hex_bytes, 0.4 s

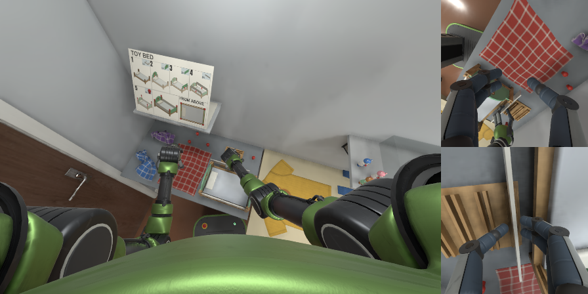R 63 1020 406, -4 99 -12, -31 -12 -94, 19, tips 0 -19 146, 12 17 147, -12 17 146. L -232 833 352, 0 100 0, -27 0 96, 42, tips 0 30 145, 12 -29 147, -12 -29 147. Base. Camera 1066, 0 88 47, 100 0 0

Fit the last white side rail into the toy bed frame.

8087FF807800800800EB080084F7FF8007BC7FE8007C880C800800800800800800AAE800800800800800800800800800800800800
